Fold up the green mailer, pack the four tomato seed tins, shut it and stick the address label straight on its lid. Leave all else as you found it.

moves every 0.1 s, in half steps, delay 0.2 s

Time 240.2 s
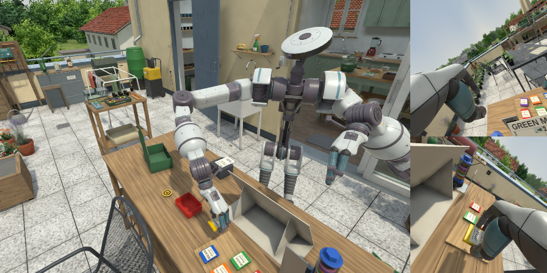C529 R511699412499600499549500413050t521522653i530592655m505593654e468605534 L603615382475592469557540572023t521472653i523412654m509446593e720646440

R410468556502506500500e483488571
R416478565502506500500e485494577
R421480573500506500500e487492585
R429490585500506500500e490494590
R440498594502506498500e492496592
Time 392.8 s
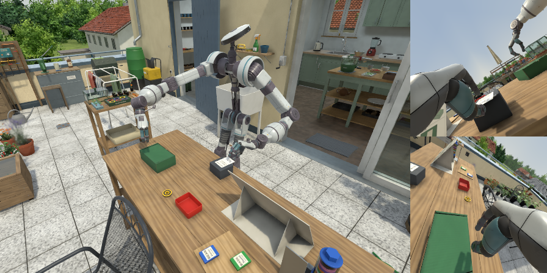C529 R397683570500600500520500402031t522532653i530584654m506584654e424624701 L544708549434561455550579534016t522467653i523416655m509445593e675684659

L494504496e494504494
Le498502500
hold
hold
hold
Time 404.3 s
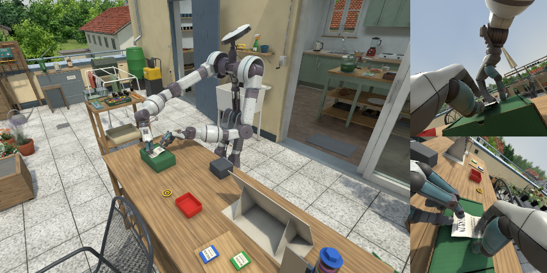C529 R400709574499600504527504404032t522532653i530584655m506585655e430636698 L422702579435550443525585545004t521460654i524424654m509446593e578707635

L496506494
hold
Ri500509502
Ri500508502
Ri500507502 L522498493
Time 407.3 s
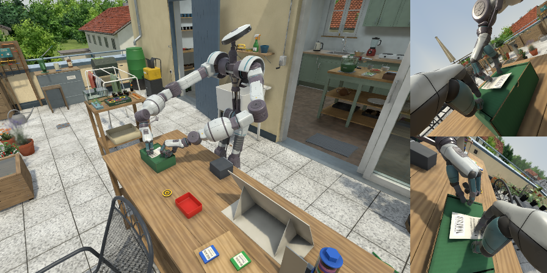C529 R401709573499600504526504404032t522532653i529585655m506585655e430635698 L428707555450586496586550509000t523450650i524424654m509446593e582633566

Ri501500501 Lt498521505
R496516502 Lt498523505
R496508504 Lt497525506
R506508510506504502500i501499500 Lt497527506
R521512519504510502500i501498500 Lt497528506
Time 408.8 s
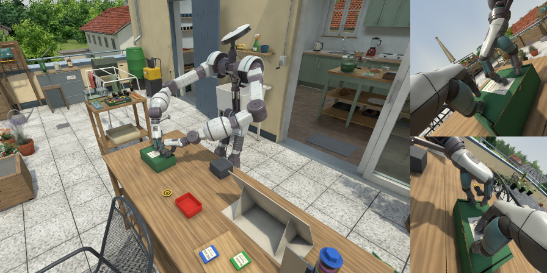C529 R415709585500600505502505400031t522532653i529582654m506584654e420637719 L426705555449586496586551508002t522457652i524424654m509446593e582633566

R506512460502508500500i501504501 Lt497534503
R485512463i501506501
R469512465i500508501 Lt497535503
R463512467 Lt497536503
R463512467502502500500i500508502m500503502
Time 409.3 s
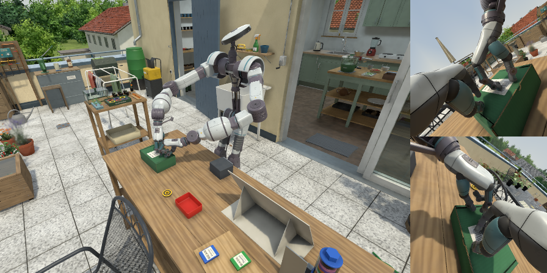C529 R417709577500600505495505400029t522532653i530580654m506582654e423638712 L426705555449586496586551509002t521457652i524424654m509446593e582633566

R463512467i500507502 Lt497536503
R463514467i500507502m499504502 Lt497537502
R463516467m499504501
R473516477i499506501
R486516489m500505501 Lt498537502
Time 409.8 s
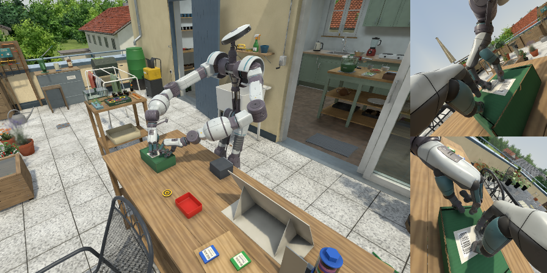C529 R409709569501600505494505400030t522532653i530583654m506582654e428637702 L426705555449586496586551509003t521458653i524424654m509446593e582633566

hold
Ri500507502
hold
R494510496 L506522496
R494500496m500502501 L506504496
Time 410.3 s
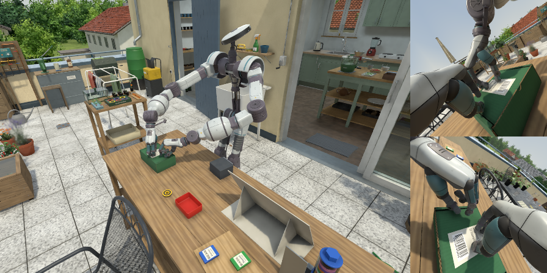C529 R408709568500600505494505400032t522532653i530583655m506585654e429637700 L426705555449586495586551509003t521459652i524424654m509446593e582633566

R494490496i499507501 L504494496
R498478496m500499500 L502488498t498527501
R500458498i500498499m500497499 L502474500t498518501
R502442502i500495499 L504454502t499505501
R499442530500512500500i500495499e472468541 L524438499t500485500
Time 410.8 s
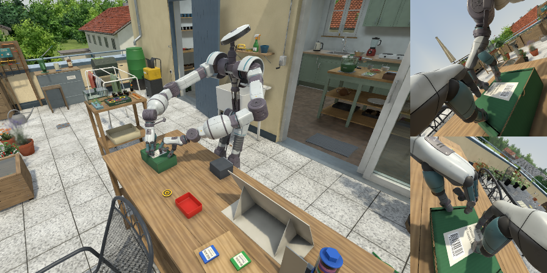C529 R407705567500600506494506400036t522532653i529590656m506586655e427635701 L427701554450587495586550509031t520487655i524424654m509446593e583629565

R493452568498526500500e453474584 L554442494t501473498
R488464595498534500500e448484608 L574450493t502476497
R490466596498536498500e456488606 L574448495t501485498
R490460592498536498500 L574444491
R490460590498536500500 L572448489
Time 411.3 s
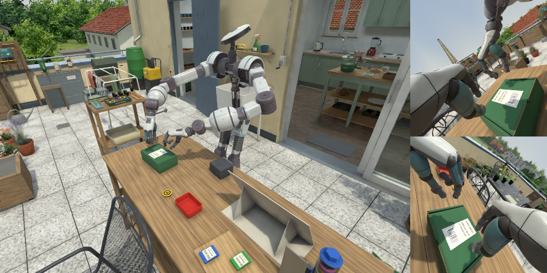C529 R405688583500600503472503404032t522532653i529584655m506584654e416627721 L439682553450586494586551508008t521463654i524424654m509446593e597614561

R490462592498536500500 L550470492
R490462590498536500500 L520492497
R490476562500524500500
R493496526502510498500
hold
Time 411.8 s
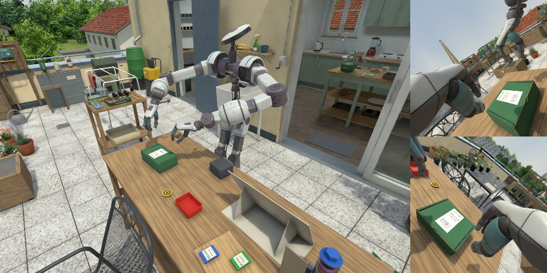C529 R402676605499600500445499416032t522532653i529584655m506584654e410624743 L450673551450586495586551508006t521461654i524424654m509446593e607605561

hold
hold
L502504502
L502504504
R500508502 L502506506
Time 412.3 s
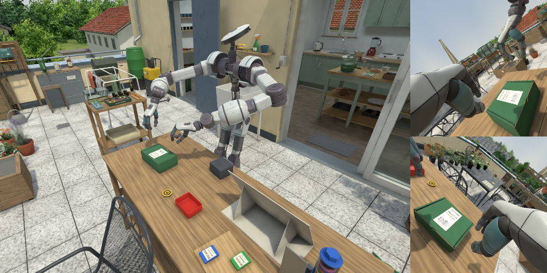C529 R402676605500600501445500417032t522532653i529584655m506584654e410624743 L449674551450586495586550508005t521461654i524424654m509446593e607604561

L502506506
R502508500
hold
hold
hold
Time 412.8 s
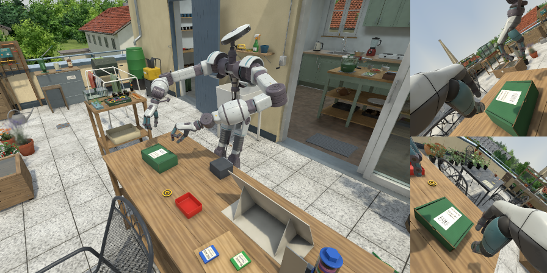C529 R402677605500600501445500417032t522532653i529584655m506584654e410624743 L450674552450586495586550508005t521461654i524424654m509446593e607605561

hold
hold
hold
R500502500
hold
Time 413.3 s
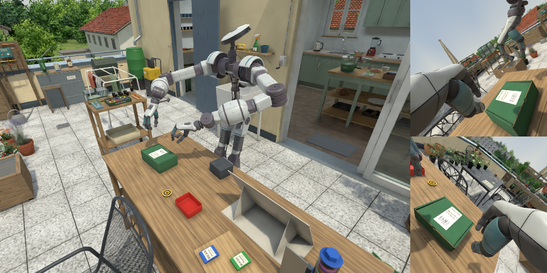C529 R402677605500600501445501417032t522532653i529584655m506584654e410624743 L450674552450587495586550508005t521461654i524424654m509446593e607605561

hold
hold
hold
hold
hold
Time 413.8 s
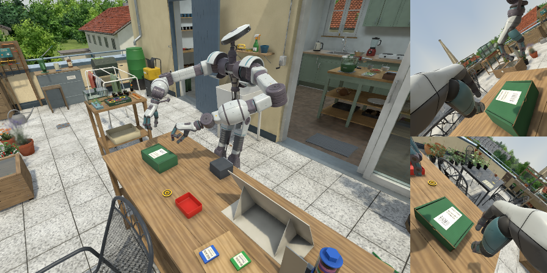C529 R402677605500600501445501417032t522532653i529584655m506584654e410624743 L450674552450587495586550508005t521461654i524424654m509446593e607605561

done
